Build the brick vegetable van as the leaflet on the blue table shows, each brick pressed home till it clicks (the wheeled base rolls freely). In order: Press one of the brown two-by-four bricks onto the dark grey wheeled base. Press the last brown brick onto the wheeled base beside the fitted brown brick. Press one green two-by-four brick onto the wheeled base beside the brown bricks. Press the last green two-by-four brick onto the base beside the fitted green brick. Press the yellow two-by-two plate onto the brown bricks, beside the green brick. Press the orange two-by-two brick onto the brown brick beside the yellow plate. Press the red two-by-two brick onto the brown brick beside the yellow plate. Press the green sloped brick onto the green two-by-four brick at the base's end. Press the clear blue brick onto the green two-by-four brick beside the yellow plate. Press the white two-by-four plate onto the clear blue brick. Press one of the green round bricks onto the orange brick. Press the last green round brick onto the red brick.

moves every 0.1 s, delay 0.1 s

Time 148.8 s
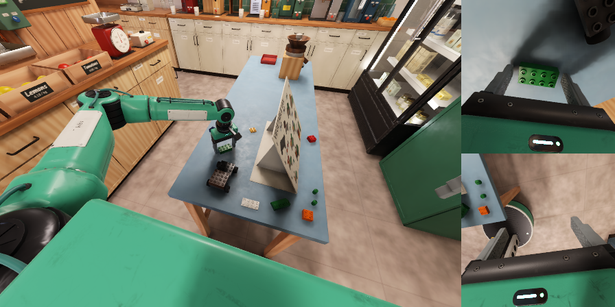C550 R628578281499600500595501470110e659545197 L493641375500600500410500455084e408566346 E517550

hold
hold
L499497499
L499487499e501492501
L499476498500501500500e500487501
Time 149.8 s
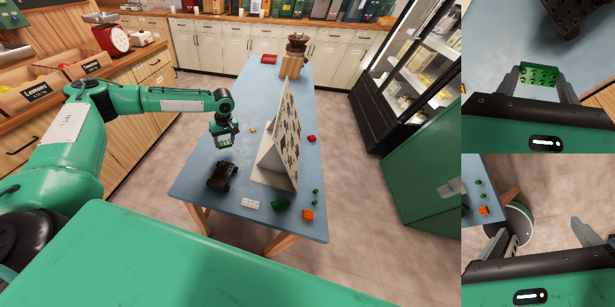C550 R628578281499600500595501470110e659545197 L493627369500600500404500473062e405558345 E517550

L499492467499519500500
L499494466499519500500
L500496466499519500500
L500498466500519500500e500496500
L500500467500519500500
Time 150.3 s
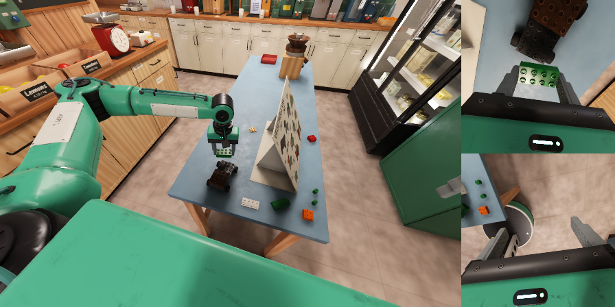C550 R628578281499600500595501470110e659545197 L493623352500600500400500509062e402557344 E517550

L500503474499517499500
L499505481499514500500
L499503490500508500500
L499501496500503500500
hold
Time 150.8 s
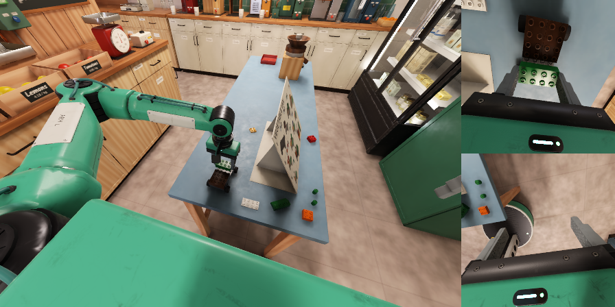C550 R628579281499600500595501470110e659545197 L493626340500600500406500535062e402558344 E517550

hold
L499507500
L500514500
L499514499
L499509498
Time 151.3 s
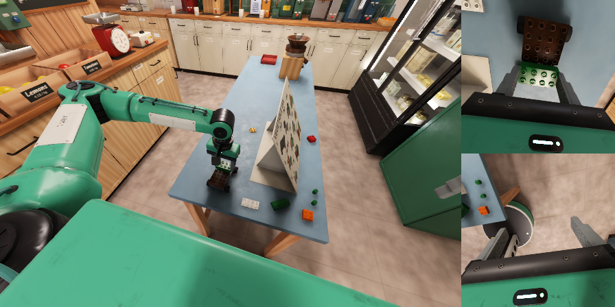C550 R628578281499600500595501470110e659545197 L493629340500600500407500536062e403560344 E517550

L499506498
L499506498
L499509499
L499513499
L499514499
